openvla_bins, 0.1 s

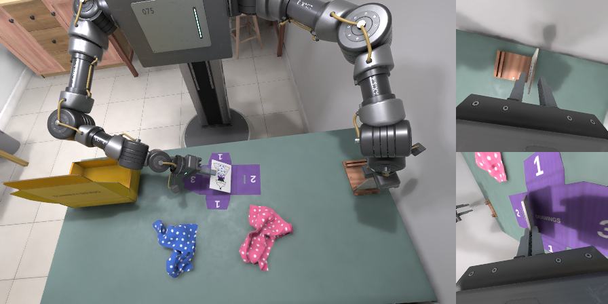R -61 81 816, 83 25 49, -55 37 75, 3. L 473 82 669, 47 38 79, 6 89 -46, 26. Camera 813, -11 -46 -88

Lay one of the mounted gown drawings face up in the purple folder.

128 128 128 128 128 128 11 130 130 132 128 128 128 61
